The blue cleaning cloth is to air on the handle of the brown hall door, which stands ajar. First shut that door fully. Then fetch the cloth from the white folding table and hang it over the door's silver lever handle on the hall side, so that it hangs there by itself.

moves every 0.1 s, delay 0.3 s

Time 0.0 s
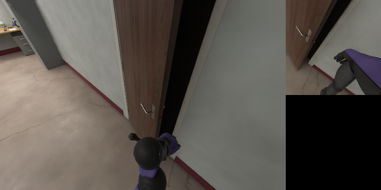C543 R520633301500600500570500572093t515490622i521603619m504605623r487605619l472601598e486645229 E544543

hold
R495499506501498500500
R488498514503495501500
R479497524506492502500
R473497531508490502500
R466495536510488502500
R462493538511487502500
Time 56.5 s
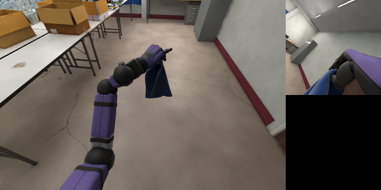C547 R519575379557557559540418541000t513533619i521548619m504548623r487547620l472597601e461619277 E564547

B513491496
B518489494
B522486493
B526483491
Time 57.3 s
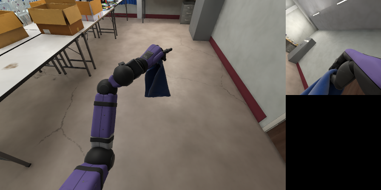C547 R519576379557557559540418541000t513533619i521548619m504548623r487547620l472597601e460619278 E564547

B545472485
B548471484
B552470483
B555469483
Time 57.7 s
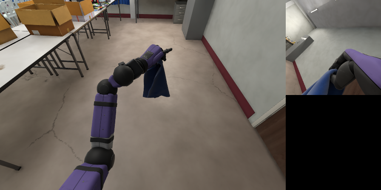C547 R519575379557557559540418541000t513533619i521548619m504548623r487547620l472597601e459619277 E564547

B558467482
B562467481
B565467480
B567466479
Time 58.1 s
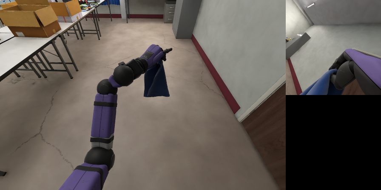C547 R519575379557557559540418541000t513533619i521548619m504548623r487547620l472597601e458619277 E564547

B568466479
B570467479
B572468478
B574468478
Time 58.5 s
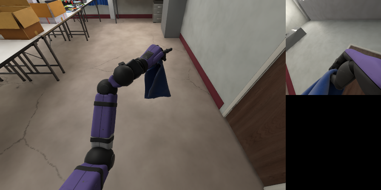C547 R519575379557557559540418541000t513533619i521547619m504548623r487547620l472597601e457619277 E564547

B575469478
B575470478
B575472478
B575473478
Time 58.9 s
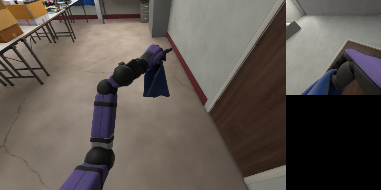C547 R519575379557557559540418541000t513533619i521547619m504548623r487547620l472597601e462619277 E564547

B575474478
B574476478
B573478479
B571479479
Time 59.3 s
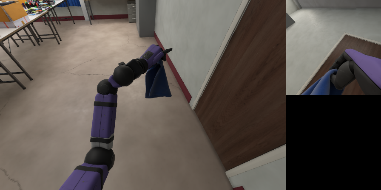C547 R519575379557557559540418541000t512533619i521547619m504548623r487547620l472597601e457619277 E564547

B569481480
B567483481
B565484482
B562485482
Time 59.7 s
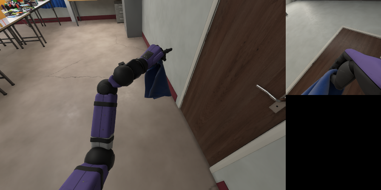C547 R519575379557557559540418541000t512533619i521547619m504548623r487547620l472597601e457619277 E564547

B559487483
B555489484
B551491485
B547492486
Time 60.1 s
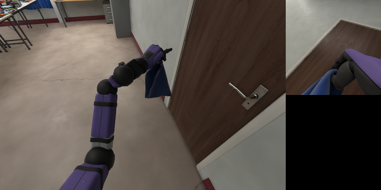C547 R519576379557557559540418541000t512533619i521547619m504548623r487547620l472597601e458619277 E564547

B544492487
B540493489
B535495490
B530496492
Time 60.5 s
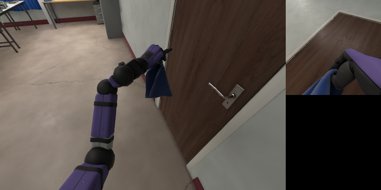C547 R519575379557557559540418541000t512533619i521547619m504548623r487547620l472597601e462619277 E564547

B525497493
B521497494
B516498495
B511499497
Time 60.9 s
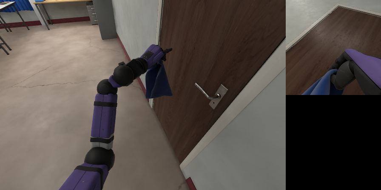C547 R519575379557557559540418541000t512533619i521547619m504548623r487547620l472597601e460619277 E564547

B506500498
hold
hold
hold
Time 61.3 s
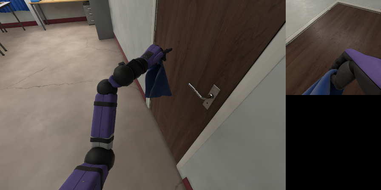C547 R519575379557557559540418541000t512533619i521547619m504548623r487547620l472597601e461619277 E564547

hold
hold
hold
hold
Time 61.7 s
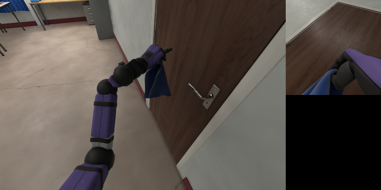C547 R519575379557557559540418541000t512533619i521547619m504548623r487547620l472597601e462619277 E564547

hold
R508504503500501500500
R517509507500503500500
R527514511500504500500
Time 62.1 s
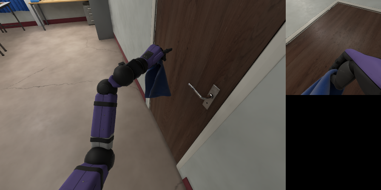C547 R519575379557557559540418541000t512533619i521547619m504548623r487547620l472597601e462619277 E564547

R529515513500504500500
R531516512500504500500
R531516512500504499500
R531517512500505499500
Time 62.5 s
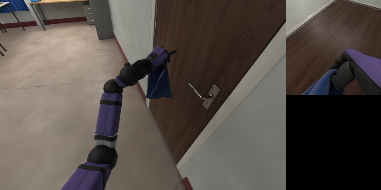C547 R527580382559558557542418539000t512533619i521547619m504548623r487547620l472597601e464618278 E564547

R531517513500505500500
R531516513500505500500
R531516513500504500500
R531516513500504500500
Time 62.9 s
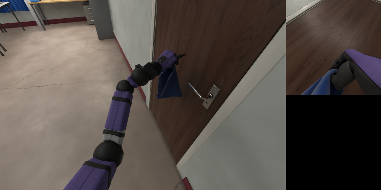C547 R538585386562557553543418537000t512533619i521547619m504548623r487547620l472597601e470614279 E564547

R531516511500504500500
R530513502500504500500
R528512491500503500500
R523508478
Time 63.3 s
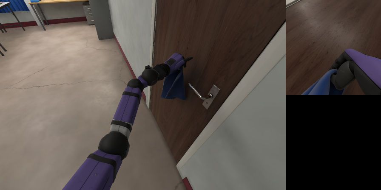C547 R552593392566557549546418534000t512533619i521547619m504548623r487547620l472597601e475606283 E564547

R519504470
R517502465t507530485i498482490m502488493
R517501464t508532484m502487493
R517500463t508533482i498481489m502487492
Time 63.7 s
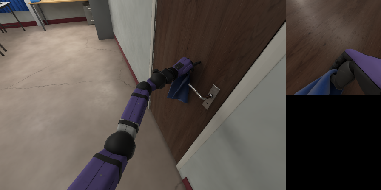C547 R563597387567557547547418533000t512533619i521547618m504548623r487547620l473597601e481604283 E564547

R517500463
R517500463
R516500463m502486492
R516497463l496500500
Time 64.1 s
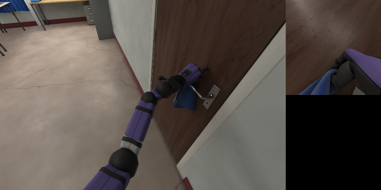C547 R568597373568557547546418533000t512533620i521547619m504548624r487547620l475596601e483617273 E564547

R513493465
R505483473l496502500
R495474480l497504499
R483475486
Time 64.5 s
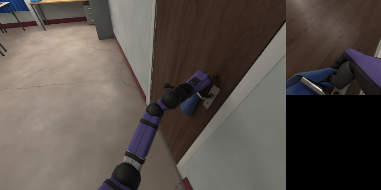C547 R573597361568557546546418533000t512533620i521547619m504548623r487547620l476596601e485626264 E564547

R474483485t507527488i498484492m502489494l500499500
R468493484t506519492i499488494m502491495l500499500
R466498484t505515495i499490495m502492496l500501500
R466505486t505519492i499488494m500491495l500503499
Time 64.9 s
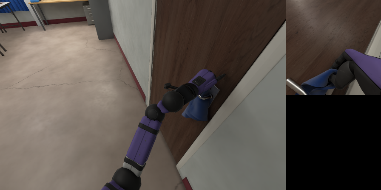C547 R570588351568557547547418533000t512533620i521547619m503548623r487547620l472599600e485628262 E564547

R467510487t506524490i499486493m498490494
R470517488t506522491i499487494l499500500
R473523489t506518493i499489495m502492496l500499500
R477528490t505514495i499492496m502494497
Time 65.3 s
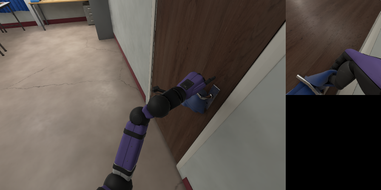C547 R558588345568557547547418533001t512532620i520547619m505549624r487547620l472599600e478633259 E564547

R481531493l500501499
R486534495
R490536497
R495537500
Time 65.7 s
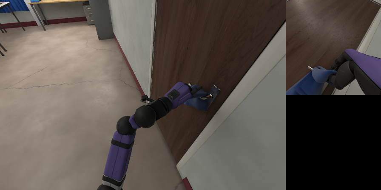C547 R546598340568557546547418533001t512531620i522546618m503548623r487547620l472599599e470640253 E564547

R499537503
R504537505
R509536506
R514534507
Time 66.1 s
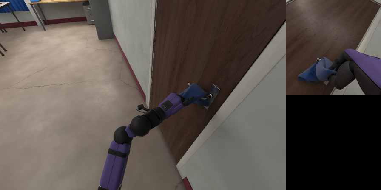C547 R543612339568557546547418533001t512531620i522546618m503548623r487547620l472600599e466645244 E564547

R519530509
R521526510
R521521509
R516515508
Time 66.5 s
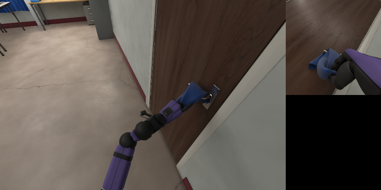C547 R547627342567557547547418533001t512531620i522546618m503548623r487547620l472600599e466647240 E564547

R511511505
R506506503
hold
hold
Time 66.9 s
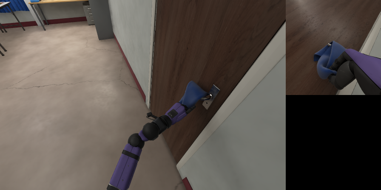C547 R554634346567557547547418533001t512531620i522546618m503548623r487547620l472600599e469646241 E564547

hold
R502496500
R504492501
R505489502
R504491502
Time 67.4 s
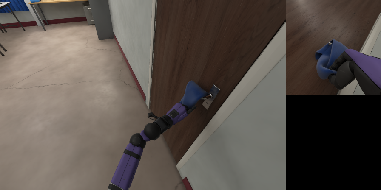C547 R555635346567557547547418533001t512531620i522546618m503548623r487547620l472600599e470646242 E564547

R502494501
hold
hold
hold
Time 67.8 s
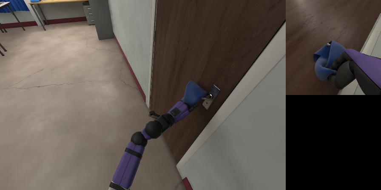C547 R557632347567557547547418533001t512531620i522546618m503548623r487547620l472600599e471645243 E564547

R493494497
R487488493
R480481491
R480478490
R482472491
